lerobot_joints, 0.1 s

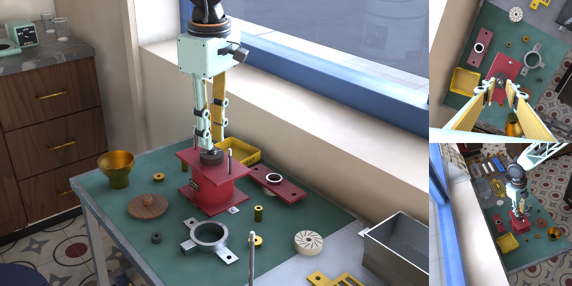R joints 46 40 96 -1 44 -154, 588 -583 171, -1 0 -100, -95 -32 1, 34. Torso joints 163. Base. Camera 68 -1357 677, 49 72 -49, 82 -57 -2
{"j1.pos": 46.0, "j2.pos": 39.9, "j3.pos": 96.3, "j4.pos": -0.8, "j5.pos": 44.2, "j6.pos": -154.0, "grip.pos": 20, "t1.pos": 162.8, "forward.pos": 0.0, "left.pos": 0.0, "turn_left.pos": 0.0}

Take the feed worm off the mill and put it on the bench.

{"j1.pos": 46.3, "j2.pos": 40.9, "j3.pos": 97.2, "j4.pos": 0.1, "j5.pos": 41.9, "j6.pos": -154.8, "grip.pos": 20, "t1.pos": 162.9, "forward.pos": 0.1, "left.pos": -0.1, "turn_left.pos": 0.0}
